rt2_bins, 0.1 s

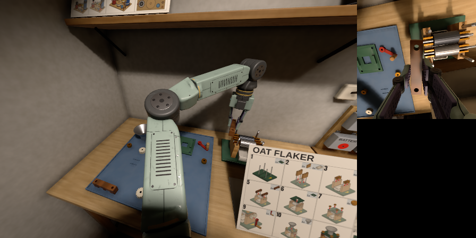R 712 -259 213, -1 1 -100, -42 -91 0, 21. Base. Camera 244 1 551, 83 1 -56, 1 -100 0

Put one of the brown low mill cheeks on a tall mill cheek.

0 130 118 127 127 128 136 220 128 128 128
